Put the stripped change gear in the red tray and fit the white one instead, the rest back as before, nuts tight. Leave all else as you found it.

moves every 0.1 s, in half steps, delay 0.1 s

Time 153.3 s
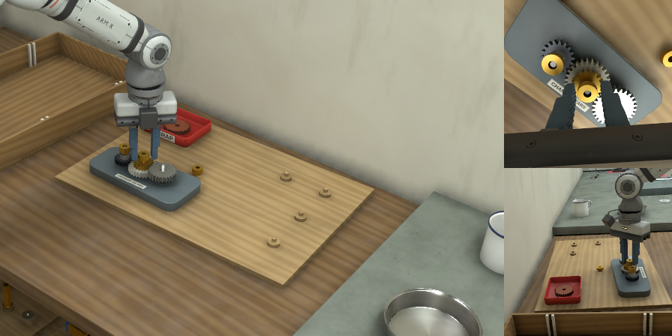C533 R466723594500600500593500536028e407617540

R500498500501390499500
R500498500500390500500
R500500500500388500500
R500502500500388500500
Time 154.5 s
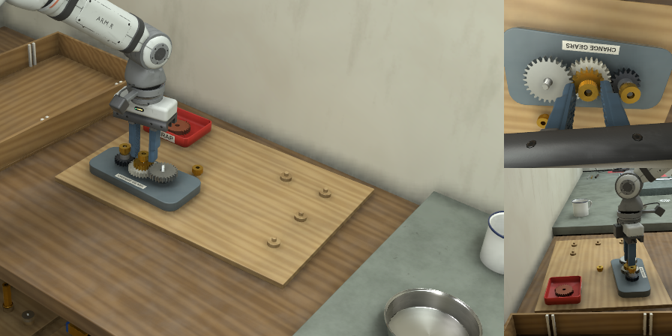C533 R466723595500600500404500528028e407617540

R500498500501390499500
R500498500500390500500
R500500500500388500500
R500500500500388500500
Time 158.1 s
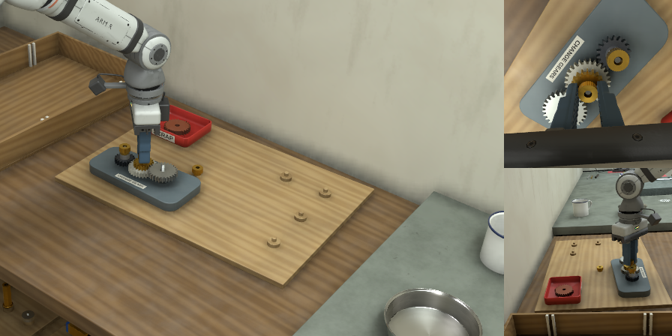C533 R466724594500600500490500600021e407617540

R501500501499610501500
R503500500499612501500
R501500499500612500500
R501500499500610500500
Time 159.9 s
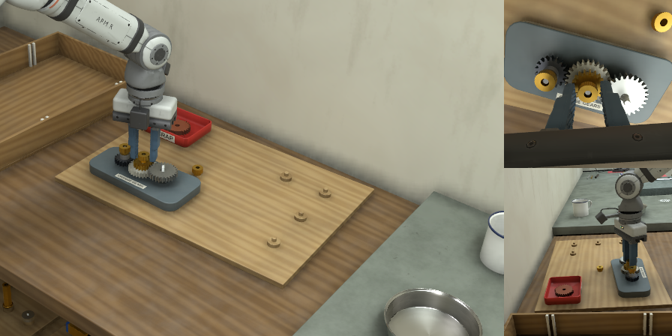C533 R466724595500600500599500490028e407617540

R500500500500394500500
R500500500500390500500
R499500499501390499500
R499500499501390499500
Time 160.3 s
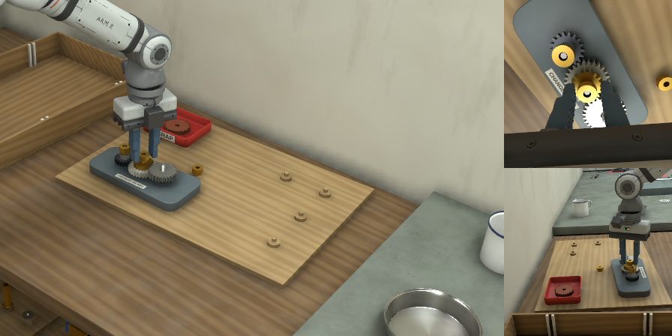C533 R466724595500600500577500563028e407617540

R500498500500390500500
R500500500500390500500
R500500500500388500500
R501498499500388500500
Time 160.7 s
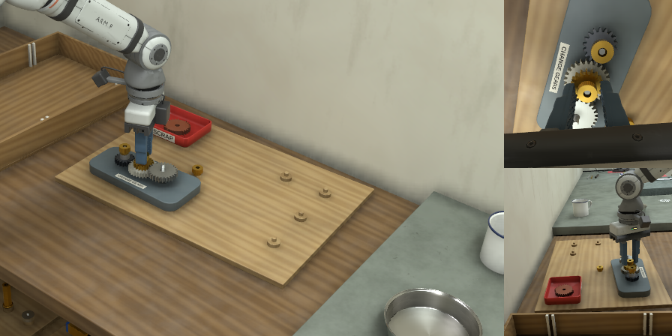C533 R466724595500600500506500600028e407617540

R500500500500390500500
R500500500500390500500
R500500500500390500500
R500498500500390500500
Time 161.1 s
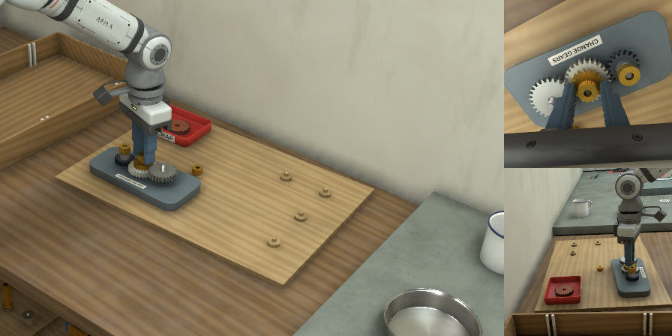C533 R466724595500600500430500572028e407617540

R500500500500388500500
R500500500501388499500
R499500499501390499500
R499498499500390500500
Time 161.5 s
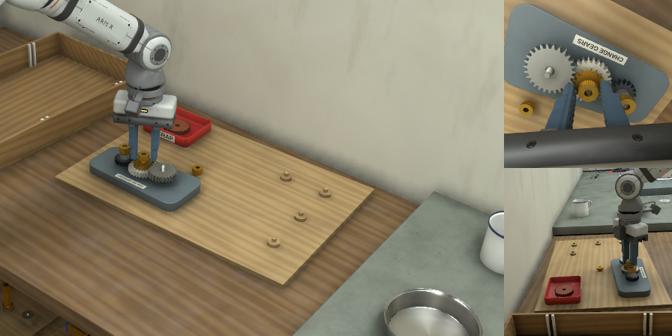C533 R466724594500600500401500486028e407617540

R500498500500390500500
R500500500500390500500
R500500500500388500500
R500500500501388499500
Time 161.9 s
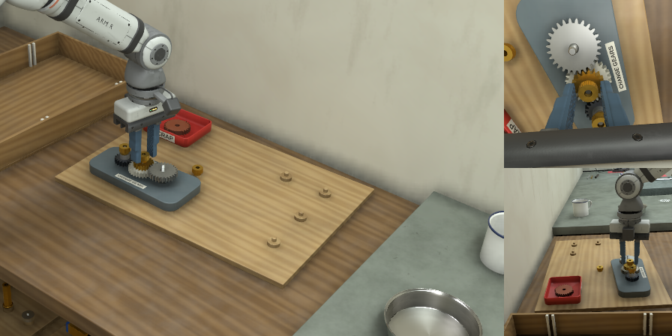C533 R466724594500600500435500424028e407617540

R500500500501392499500
R500498500500400500500
R500500500500414500500
R500500500500450500500
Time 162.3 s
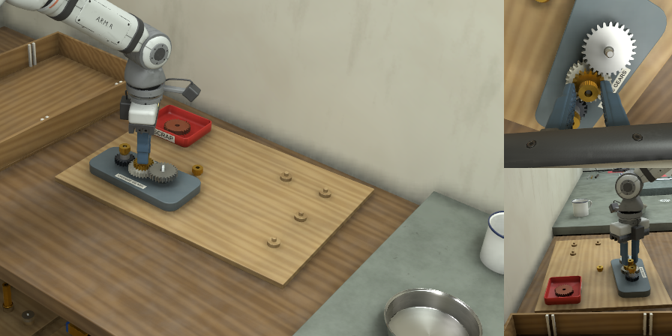C533 R466724595500600500514500401028e407617540

R499500499500482500500
hold
R500500500500502500483
hold
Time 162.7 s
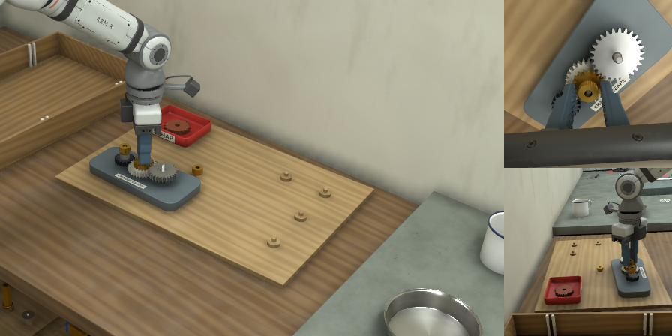C533 R466724594500600500522500402028e407617540

hold
hold
hold
hold
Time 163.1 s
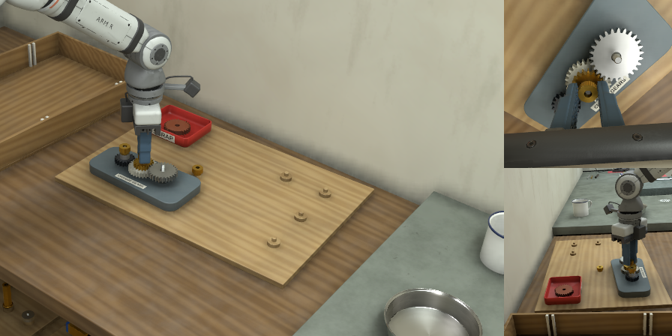C533 R466724594500600500521500402021e407617540

R500498500500506500500
R500498500500536500500
R500500500500570500500
R500500500500594500500
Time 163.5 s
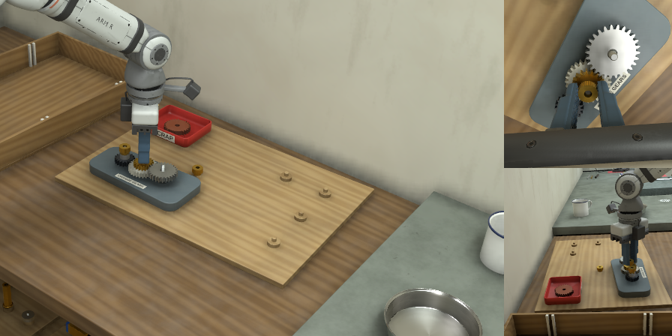C533 R466724594500600500503500400021e407617540

R500500500500606500500
R500500500500610500500
R500498500500610500500
R500498500500610500500
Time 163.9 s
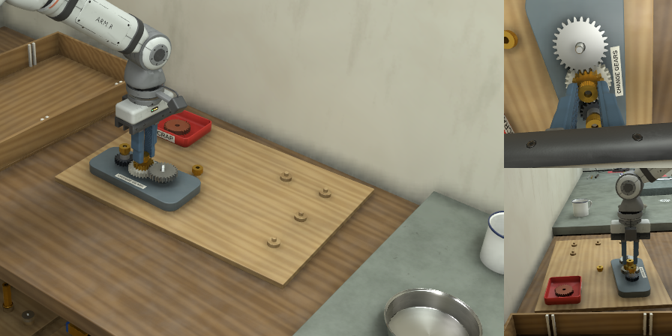C533 R466724594500600500424500435021e407617540

R500500500500610500500
R500500500499610501500
R500500500499612501500
R500500500500612500500
